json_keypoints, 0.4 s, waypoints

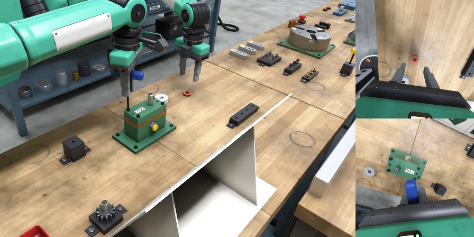R 569 105 162, -1 0 -100, 28 -96 -1, 17. L 604 418 82, 0 0 -100, 97 -24 0, 50. Camera 985 -468 580, -34 74 -58, 88 46 7
{"right": {"points": [569.8, 104.5, 282.3, 563.9, 123.0, 162.4, 574.3, 87.1, 162.2]}, "left": {"points": [604.6, 418.8, 201.7, 638.4, 409.9, 81.7, 570.4, 426.5, 81.7]}}

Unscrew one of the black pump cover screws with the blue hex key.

{"right": {"points": [569.7, 105.1, 287.3, 562.9, 112.8, 167.3, 575.8, 97.5, 167.3]}, "left": {"points": [604.7, 418.8, 201.6, 638.4, 410.2, 81.5, 570.4, 426.7, 81.7]}}
